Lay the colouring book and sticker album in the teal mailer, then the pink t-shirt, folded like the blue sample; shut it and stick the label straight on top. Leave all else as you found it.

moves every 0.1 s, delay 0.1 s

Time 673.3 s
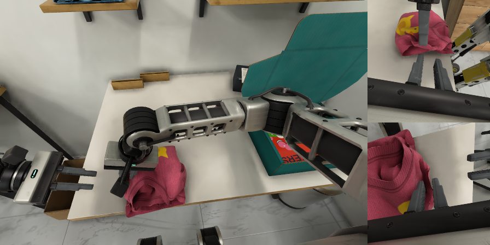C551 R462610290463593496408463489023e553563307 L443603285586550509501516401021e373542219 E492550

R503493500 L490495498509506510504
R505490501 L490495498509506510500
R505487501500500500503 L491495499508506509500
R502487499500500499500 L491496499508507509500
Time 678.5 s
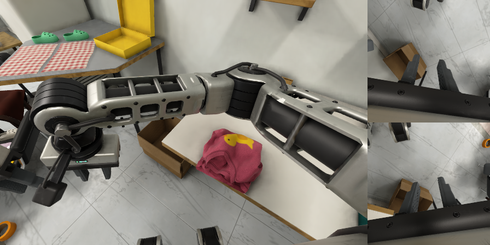C551 R451593283480598496404479482036e533550307 L418593277521598504404521482035e373521218 E492550

B487499563
B488499557
B490500551
B492500543
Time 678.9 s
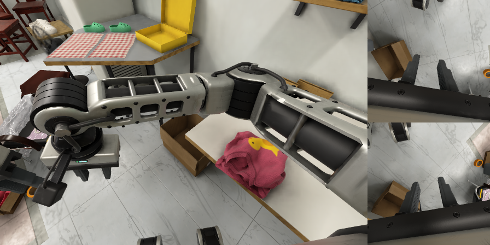C551 R451593284480598496404479482036e532550307 L418593277521598504404521482035e373521217 E492550

L500500501 B493500535
R501500500 B495500526
B497500517
R501500501 L501500501 B498500508
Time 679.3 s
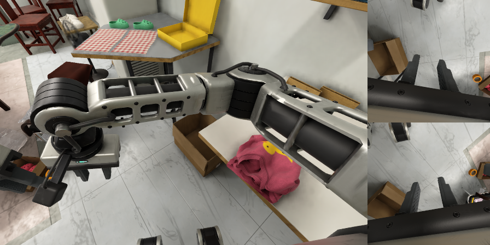C551 R452593284479598496404479482036e531550307 L418593278521598504404521482035e373521215 E492550

L501500501 B499500499
R500500500500501500500 B498500490
B496500480
B493500471
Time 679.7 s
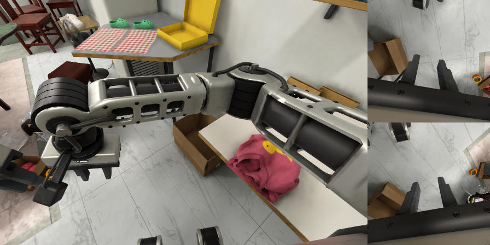C551 R452593284480598496404479483036e530550308 L418593278521598504404521482035e373521213 E492550

R501500500 B491500463
B489500455
R500500501 B488501448
L501500501 B487501441
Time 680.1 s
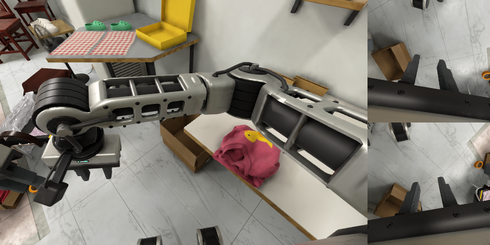C551 R452593284479598496404479483036e529550308 L418593278521598504404521482035e373521212 E492550

R500500500 L500500501500501500500 B486501435
L500500500 B484501430
B483501426
B482501423
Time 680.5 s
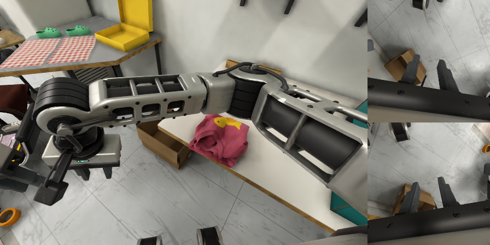C551 R452593284479598496404479483036e528550309 L418593278521598504404521483035e373522211 E492550

B482501422
B482501421
B482502421
B483502422
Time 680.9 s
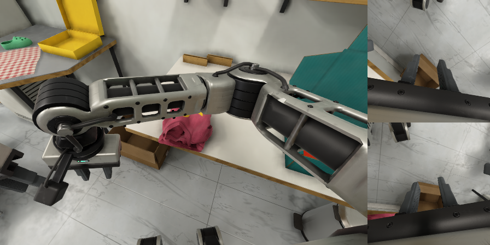C551 R452593284479598496404479483036e528550309 L418593278521598504404521483035e373522211 E492550

R500500500 L500500500 B483501425
B484501428
B485501433
B486501438
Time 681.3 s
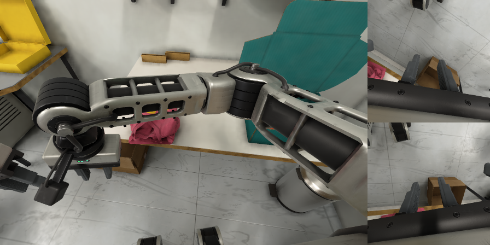C551 R452593284479598496404479483036e529550309 L418593278521598504404521483035e373522212 E492550

B487500444
B489500452
B491500460
R499500500 L499500500 B493501468
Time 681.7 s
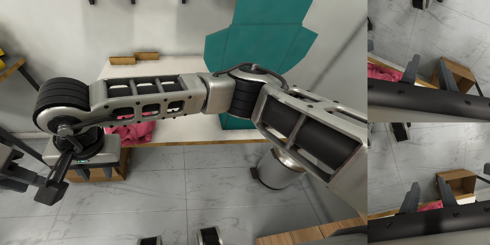C551 R452593284479598496404479483036e530550308 L418593278521598504404521483035e373522213 E492550

B495501476
B497500485
L499500499500499500500 B499499493
B503500491
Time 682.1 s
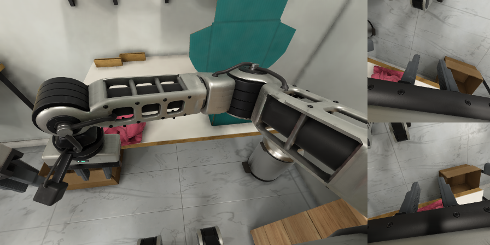C551 R452593284479598496404479483036e531550307 L418593278521598504404521483035e373521214 E492550

B508500479
L501501502 B514500464
B520499450
B524499440
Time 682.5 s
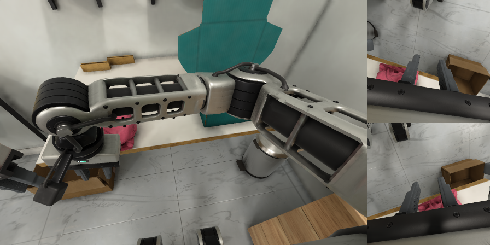C551 R452593284479598497404479483036e529550307 L418593278521598504404521482035e374521211 E492550

B526498433
B527498430
R501500500 B527498431
B525499436
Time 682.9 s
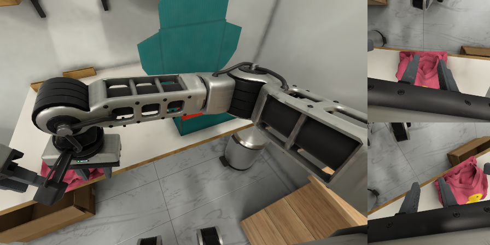C551 R452593284479598496404479483036e529550306 L418593278521598504404521482035e374522209 E492550

L500500500 B522499443
B518499453
B513499467
B507500482
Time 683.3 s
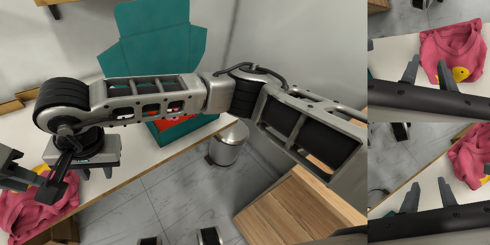C551 R452593284479598496404479483036e530550307 L418593278521598504404521482035e373522212 E492550

R499500499 B503500497
L499500498 B504500514
R499500499 B509500530
B515501544
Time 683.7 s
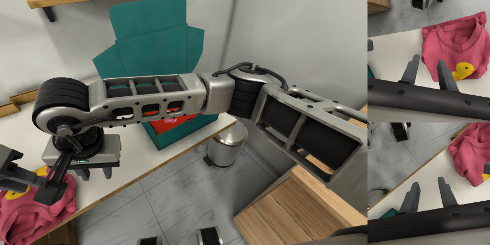C551 R452593284479598496404479483036e532550307 L418593278520598504404521482035e373522215 E492550

B520501555
R499500500 L499500500 B523501563
R500500500500499500500 B525501567
R500500500 B524501568
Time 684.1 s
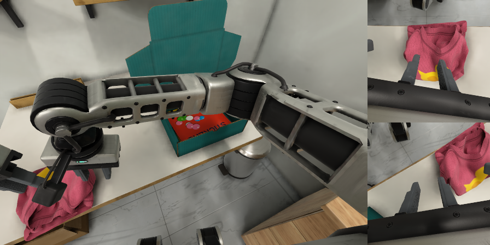C551 R451593284480598496404479482036e531550307 L418593277521598504404521482035e373521214 E492550

L500500500 B523502565
B520502558
B516501547
B511500533
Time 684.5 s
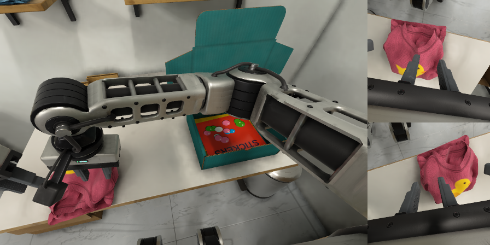C551 R452593284480598496404479482036e531550307 L418593277521598504404521482035e374521214 E492550

B506500517
L501500500
R501500500500501500500 L501500501
hold
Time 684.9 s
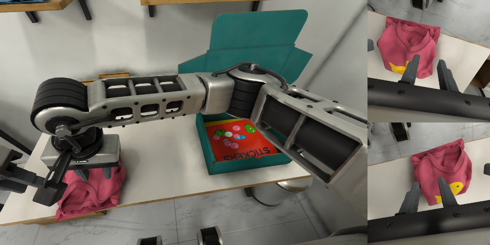C551 R452593284480598496404479482036e531550307 L418593278521598504404521482035e373521214 E492550

hold
hold
R503504501 L500505501
R506509502500501500500 L500511502500501500500
R507515503 L500516503500502500500
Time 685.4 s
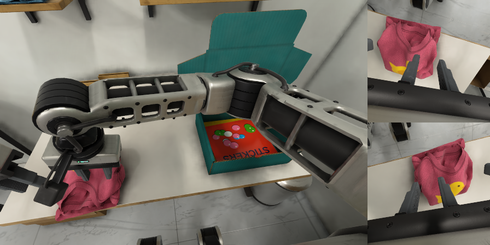C551 R453594284480598497404479483036e532551308 L418594278521598504404521483035e373523215 E492550

R507518503500501500500 L501518504500502500503
R505520502 L501520503
R503520502500501500500 L502520502
R501521501 L503520501
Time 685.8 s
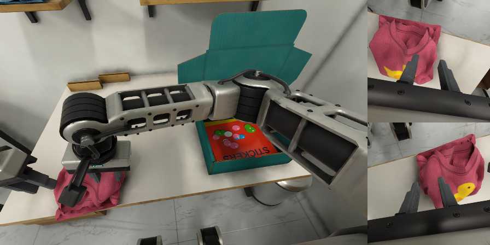C551 R455601285480598497403479484036e535554307 L418602279521598503403521485038e372529217 E492550

R501521501 L503520501500501500500
R500521500 L502520501
R499520500 L502520500
R498516500 L502516500
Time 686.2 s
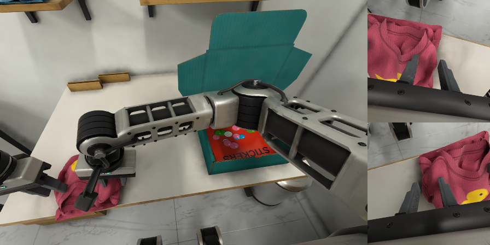C551 R455611285480598497403479485036e536558306 L419611280521598503403521485038e372536219 E492550

R498512500 L501512500500500500497
R499507500 L500507500500500500496
hold
R500500500 L500500500500500500503
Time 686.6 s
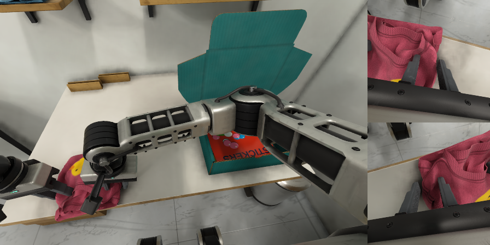C551 R455616285480598497403479485036e536561305 L420616280521598503403521485034e373540220 E492550

hold
hold
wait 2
L500501500
R500501500 L501502500
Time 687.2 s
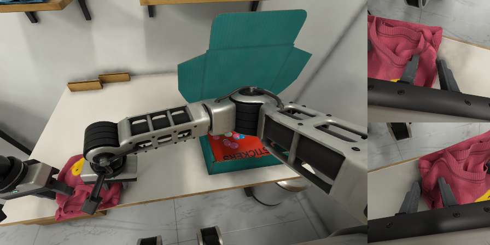C551 R455616285479598497403479485036e536561305 L420616280521598503403521485037e373540220 E492550

R500502500 L501503500
R500502500 L501503500
R499502500 L500503500
L500503500
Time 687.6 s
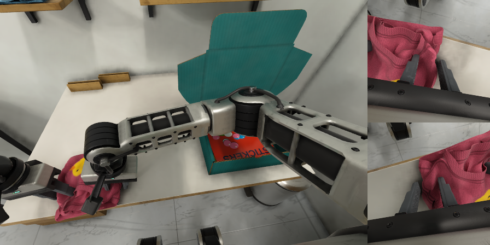C551 R455617285480598497403479485036e536561305 L420617280521598503403521485037e373541220 E492550

R500501499
R500501499
R499502500500500500495 L501502500500500501490
R497502500 L502502500500500501490
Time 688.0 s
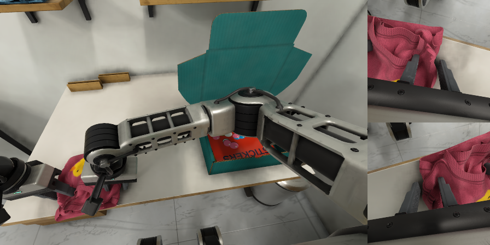C551 R454617285480598497403479485036e536561305 L420618280521598503403521486034e373541220 E492550

R497501500500500500493 L502502500500499500496
R497501500 L503503500
R497501500500500500490 L503503500500500501492
R496501499500500500490 L503503501
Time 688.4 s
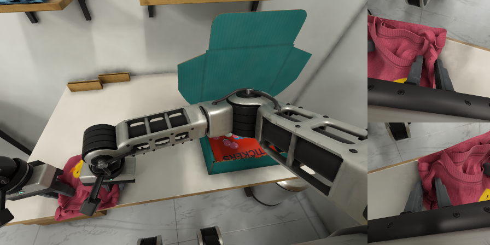C551 R453618285479598497403479485014e534561305 L422618280521598504404522485016e373542220 E492550

R496502499500500500497 L502503501499500500494
R497502500 L503503500
R497501500500500500495 L503503500500500501496
R497501500 L503503500
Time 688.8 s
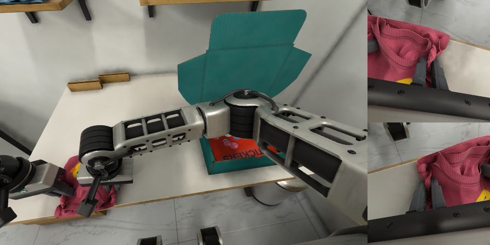C551 R452618285479598497403479485006e533562304 L423618280521598503403521485006e373544221 E492550

R497502500 L503504500
hold
R499501500 L502503500
R499501500500500500490
